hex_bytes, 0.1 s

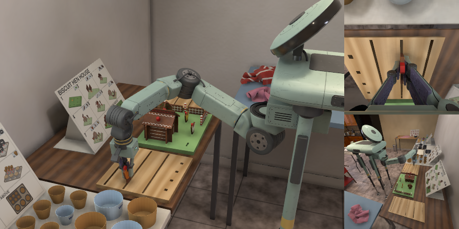R -153 869 1269, 6 98 17, -94 0 34, 6. Base. Camera 926, 0 45 89, 100 -1 0

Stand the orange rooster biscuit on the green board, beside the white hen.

78F7DB78A81080185DEF9800800800
